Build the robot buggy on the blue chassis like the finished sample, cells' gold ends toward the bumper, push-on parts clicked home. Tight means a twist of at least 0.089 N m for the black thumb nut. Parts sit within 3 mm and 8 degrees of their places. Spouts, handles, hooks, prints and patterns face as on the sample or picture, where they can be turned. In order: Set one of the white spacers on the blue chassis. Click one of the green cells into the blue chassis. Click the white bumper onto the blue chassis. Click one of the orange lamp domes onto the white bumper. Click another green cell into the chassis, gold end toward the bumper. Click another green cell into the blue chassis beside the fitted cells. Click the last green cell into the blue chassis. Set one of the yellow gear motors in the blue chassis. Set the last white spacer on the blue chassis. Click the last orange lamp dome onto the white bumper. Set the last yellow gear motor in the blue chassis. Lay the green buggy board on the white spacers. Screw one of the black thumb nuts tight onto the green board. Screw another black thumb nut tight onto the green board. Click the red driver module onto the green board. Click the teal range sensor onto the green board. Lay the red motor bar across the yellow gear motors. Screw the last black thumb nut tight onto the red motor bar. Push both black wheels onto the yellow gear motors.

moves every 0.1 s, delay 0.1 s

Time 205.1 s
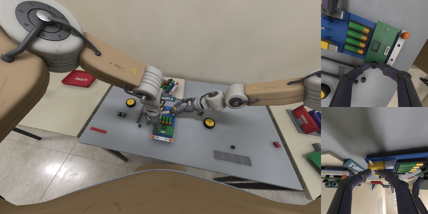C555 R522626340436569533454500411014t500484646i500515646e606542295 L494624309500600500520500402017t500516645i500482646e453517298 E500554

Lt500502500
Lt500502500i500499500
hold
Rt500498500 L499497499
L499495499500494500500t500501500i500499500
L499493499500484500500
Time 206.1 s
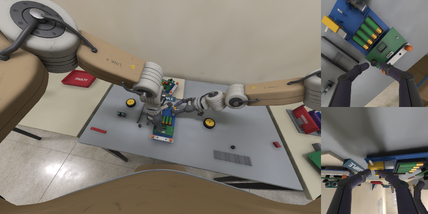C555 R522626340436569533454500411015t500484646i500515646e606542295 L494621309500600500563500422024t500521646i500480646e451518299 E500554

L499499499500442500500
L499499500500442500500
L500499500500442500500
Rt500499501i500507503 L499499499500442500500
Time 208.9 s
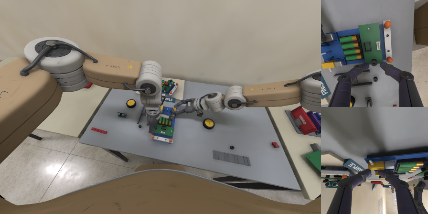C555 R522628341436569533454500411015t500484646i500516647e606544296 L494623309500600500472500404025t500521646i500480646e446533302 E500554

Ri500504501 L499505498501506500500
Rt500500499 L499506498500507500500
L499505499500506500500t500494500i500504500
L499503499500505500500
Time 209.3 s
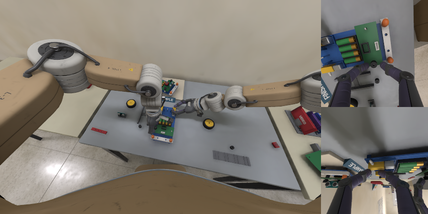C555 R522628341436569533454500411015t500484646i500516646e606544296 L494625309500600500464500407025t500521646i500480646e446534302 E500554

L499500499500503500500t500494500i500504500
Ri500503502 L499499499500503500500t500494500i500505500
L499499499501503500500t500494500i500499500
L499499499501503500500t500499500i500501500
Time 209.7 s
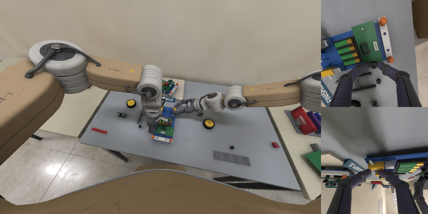C555 R522628340436569533454500411015t500484646i500516646e606544296 L494626309500600500459500409014t500514647i500483647e446534302 E500554

Rt500501501 L499500499500507500500t500488494i500519492
L499500500500526500500t500477487i500536481
L499499500500546500500t500470480i500544470
Rt500501500i500503502 L499499499500555500500i500542471e505486500
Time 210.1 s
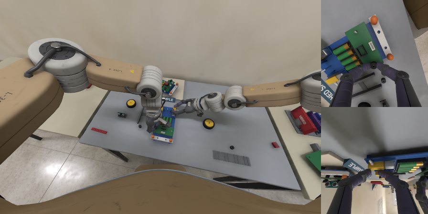C555 R522628341436569533454500411015t500484646i500516647e606544296 L494626309500600500435500424010t500512646i500485646e447533302 E500554

L499499499500557500500t500470481i500543471
L499498499500558501500
L499499499500556501500t500471482
L499499499500557500500e507486497
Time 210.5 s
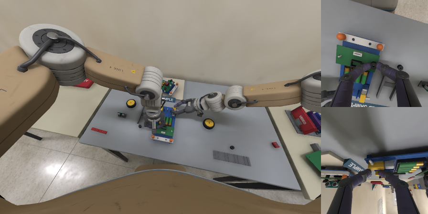C555 R522628340436569533454500411014t500485647i500515647e606544296 L494626310500600500400500500009t500511645i500485646e449527301 E500554

L499498499500557500500e504489498
Rt500500499 L499499499501557500500
Ri500502501 L499499499501556500500e502498499
L499498499500556501500e500505501
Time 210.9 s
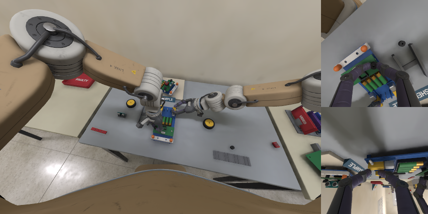C555 R522628340436569533454500411015t500484646i500516647e606544295 L494626310501600501435500576009t500511645i500485646e451522300 E500554

L499498499500557501500
Rt500501500 L499499498500557500500e502499499
L499499498501557500500e500503500
L499498498501556500500e498502501
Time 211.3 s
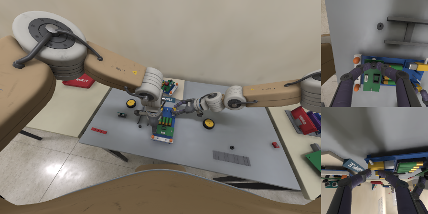C555 R522628340435569533454500411014t500484646i500515647e605544296 L494626310500600500515500599009t500511645i500486646e451522300 E500554

L499499498501557501500e501500500
L498499498501556501500e501501500
L498498498500558501500e500499500
L498499498500556500500e502500499
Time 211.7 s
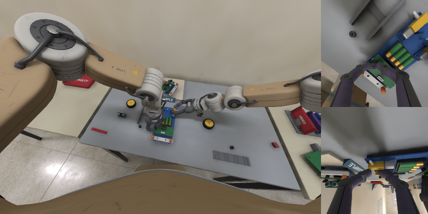C555 R522628340436569533454500411014t500485646i500516647e605544296 L494627310500600500586500552009t500511645i500486646e452523300 E500554

Ri500501501 L499498498500556500500e498502501
L498498498500557500500e500502500
L498498498500557500500e500499500
Rt500499500 L499498499501556500500e500501500
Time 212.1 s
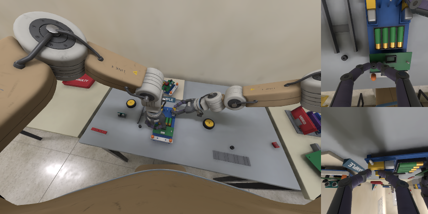C555 R522628340436569533454500411014t500485646i500516647e605544296 L494626309500600500595500469009t500511645i500485646e452523300 E500554

L499499498501556500500e498502501
L498498498500556500500
L498498499500553500500t500477488i500535480e503493498
Rt500500501 L499498499500534500500t500492496i500513495
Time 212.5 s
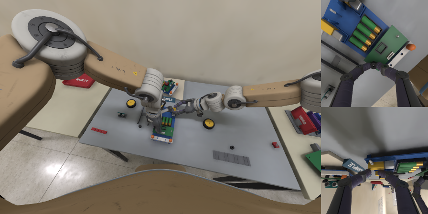C555 R522628340435569533454500411014t500484646i500515647e606544296 L494626309500600501530500405009t500511645i500485646e452521299 E500554

L499498499500511500500t500501500i500499500
L499498499500502500500t500503500i500497500
Ri500501500 Lt500504500i500496500
hold
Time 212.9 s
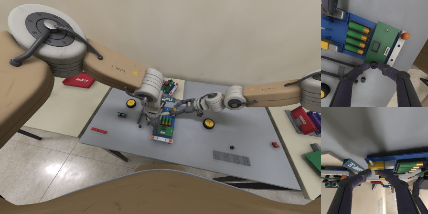C555 R522628340436569533454500411014t500485646i500515647e606544296 L494626309500600500520500402015t500514646i500482646e453521299 E500554

hold
Rt500499500 Lt500503500
Ri500500501 Lt500504500
hold
L499498499500499500500
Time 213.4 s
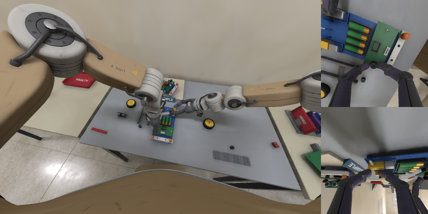C555 R522628340436569533454500411014t500485646i500515646e606544296 L494626309500600500520500402023t500520645i500480646e453521299 E500554

Rt500499500 L499495499500493500500
L499492500500484500500
L500492500500467499500
L500493499500451499500
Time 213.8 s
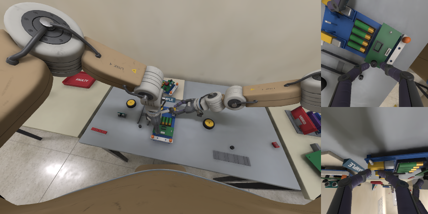C555 R522628340436569533454500411014t500484646i500515647e606544296 L494624309500600500538500407023t500520645i500480646e452520299 E500554

Ri500500501 L500495499500444500500
L499498500500443500500
L499499500500442500500
L499499500500442500500
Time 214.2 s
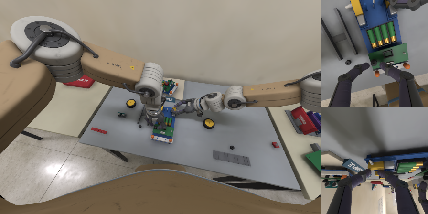C555 R522628340435569533454500411014t500484646i500515647e606544296 L494623310500600500594500466023t500520645i500480646e449524301 E500554

L500499499500442499500
L500499499500443499500e498507502
L499499500500443500500
L499499500500443500500e502499500
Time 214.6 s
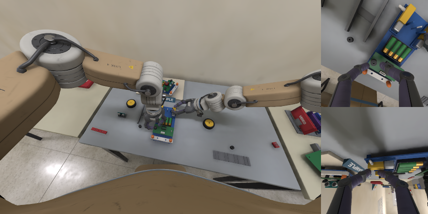C555 R522628340436569533454500411014t500484646i500515647e606544296 L494623310500600500586500551023t500520645i500480646e447530302 E500554

L499499499500443499500
L498498499500442499500e498500501
Rt500501500 L498499499499442500500e501500500
Ri500501500 L499499499499442500500e502501500
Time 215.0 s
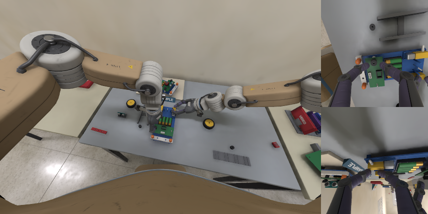C555 R522628340436569533454500411014t500484646i500515647e606544296 L494622310500600500506500600023t500520645i500480646e447530302 E500554

L499499499500442499500e500498501
L498499499500442499500e499498501
L498499498500443500500e501500500
L499499498500443500500e501500499
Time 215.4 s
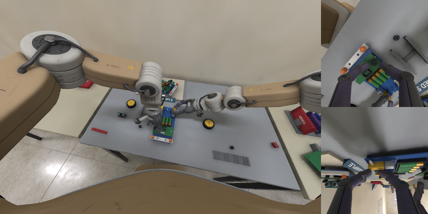C555 R522629340436569533454500411014t500485646i500515646e605544296 L494623310500600500427500568023t500520645i500480646e447530302 E500554

Rt500499500 L499499498500442499500e499501501
Ri500500501 L499498499500442499500e499501501
L499498499499443499500e499502501
L499499498499442499500e500500501
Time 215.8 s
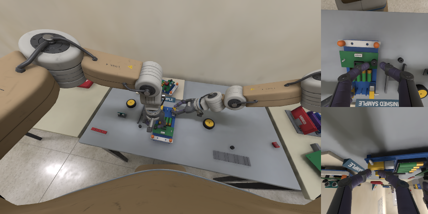C555 R522628340436569533454500411014t500484646i500515646e606544296 L494622310500600501400500499023t500520645i500480646e447529302 E500554

Ri500500501 L499499498500443500500e502500500
L500499498500442500500e502502500
Rt500500501 L500499499500442499500
L500498499500447499500
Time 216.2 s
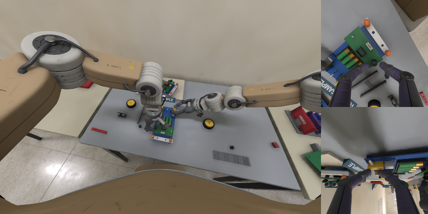C555 R522628340435569533454500411014t500484646i500515647e605544296 L494623309500600500445500417023t500520645i500480646e446531302 E500554

L499499499500466500500
L499499499500487500500
hold
hold
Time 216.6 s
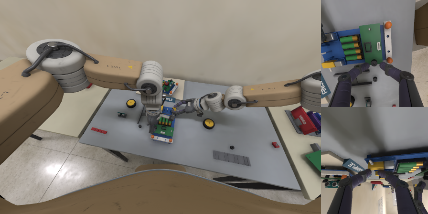C555 R522628340436569533454500411014t500485647i500515647e606544296 L494622309500600500473500404023t500520645i500480646e446533302 E500554

L498503499500504500500e502497500
L498506499500506500500e502501500
Rt500500499 L499506499500506500500e500503499
L499506499500506500500t500496500i500504500
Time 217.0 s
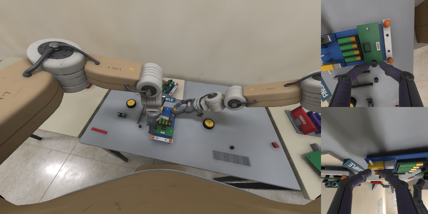C555 R522628340436569533454500411014t500485646i500515647e606544296 L494625309500600500467500406023t500520645i500480646e446534302 E500554

L499503499500505500500
L499500499500504499500i500504500
L499499499500503499500t500496500i500504500
L499499499500503500500i500499500
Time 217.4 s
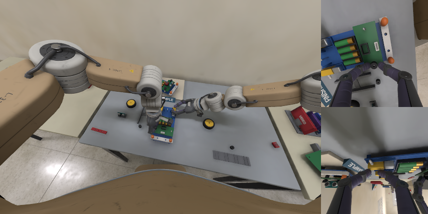C555 R522628340436569533454500411014t500484646i500515647e606544296 L494626309500600500461500408016t500516645i500483647e446534302 E500554

L499500499500503500500t500496501i500499500
L499500499500507500500t500496499i500509497
L498499499501526500500t500484492i500527487
L498499499501545500500t500474484i500541475
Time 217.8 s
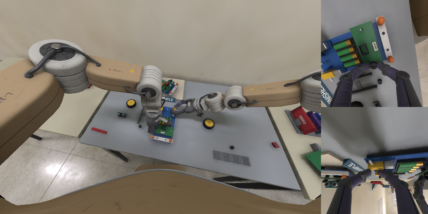C555 R522628340436569533454500411014t500484646i500515647e606544296 L494626309500600500451500413012t500513646i500484646e446534302 E500554

Rt500500501 L499499499500554501500t500472482i500543471
L499499499500555501500t500472483i500543471e508485498
L499499499500557500500
L499498499500556500500
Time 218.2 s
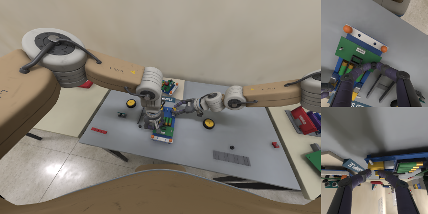C555 R522628340436569533454500411014t500485646i500515647e606544296 L493626309500600500403500476009t500511645i500486646e448529301 E500554

L499499499500557500500
L499499499500554500500
L499498499500544500500
L499499499500535501500
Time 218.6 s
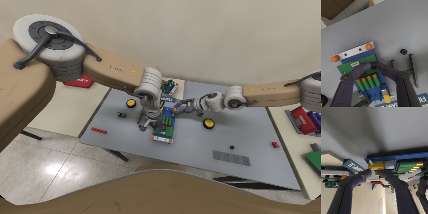C555 R522628340436569533454500411014t500485646i500515647e606544296 L493626310501600500416501555009t500512645i500486646e450524300 E500554

Rt500499500 L499499499501529501500e501500500
L499498499501528500500e498504501
Ri500501500 L499499499500528500500
Ri500501500 L499499499500528500500e501500500
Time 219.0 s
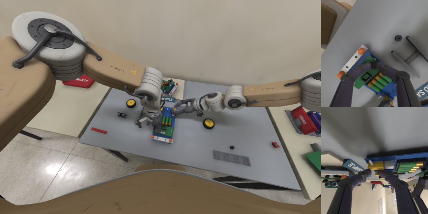C555 R522628340436569533454500411014t500484646i500515647e606544296 L494626310500600500453500588009t500512645i500486646e451523300 E500554

L499498499500521500500e498503501
L499499499500513500500
Rt500499500i500500501 L499499499501510500500
R499499499500500500500 L499499499500498500500
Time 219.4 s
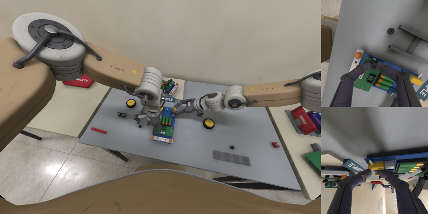C555 R522628340436569533454500411014t500485646i500515646e606544296 L494626310500600500474500597009t500512645i500486646e451523300 E500554

hold
R499499499 L499499499500498500500
hold
hold
Lt500478488i500536479
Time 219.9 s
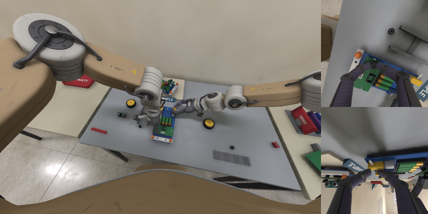C555 R522628340435569533454500411014t500484646i500515647e606544295 L494626310500600500471500596011t500513645i500485646e451524300 E500554

Lt500491496i500515494
Lt500501500i500499500
Lt500503500i500497500
Rt500501500 Lt500504500i500496500
L499499499
hold
Lt500502500
Lt500503501
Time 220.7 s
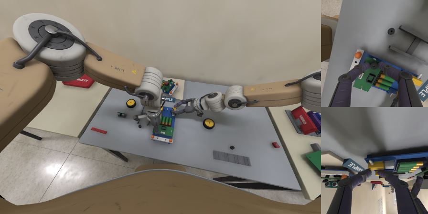C555 R522628340435569533454500411014t500485646i500515647e606544295 L494626310500600500471500596021t500519645i500481646e451524300 E500554

Ri500500499 L499498499t500503501i500499501
Rt500497500i500502499
R499498499 L499497499
R499496499t500497500i500503500 L499496499t500501500
R499491499 L499493499
R499487499i500501500 L499490498
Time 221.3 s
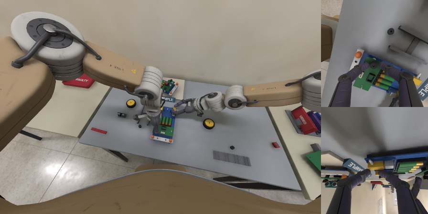C555 R522627340435569533454499411019t500482646i500517646e606543295 L494625310500600500471500596023t500520646i500480647e450522300 E500554

R499485499t500501500 L499486498
R499484499i500499500 L499483499t500504500i500495500
R499489499 L498484499t500515500i500485500
L499487499t500514500
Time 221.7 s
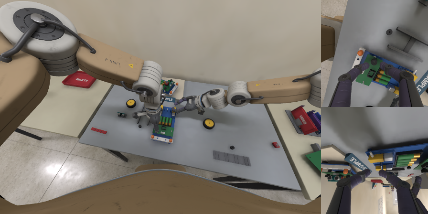C555 R522621340436569533454500411018t500483646i500517646e607539295 L494619310500600500471500596028t500523646i500478647e449518300 E500554

L499493499
hold
L499498499
hold
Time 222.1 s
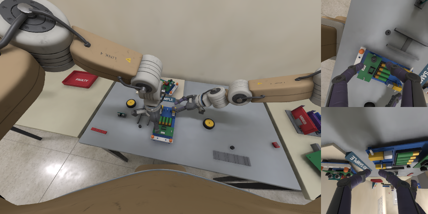C555 R522621340436569533454500411018t500483646i500517646e607539295 L494617310500600500471500596053t500535646i500465647e449517299 E500554

hold
hold
R498498499
R497498499
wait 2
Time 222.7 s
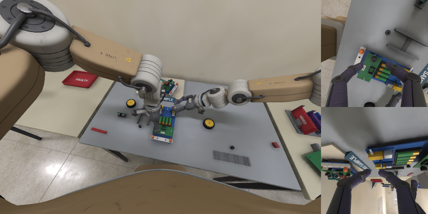C555 R521621340436569533454500411018t500483646i500517646e607539295 L494617310500600500471500596053t500535646i500465647e449517299 E500554

hold
B501503496
B505512483
R498499499 B511523465
B515532451
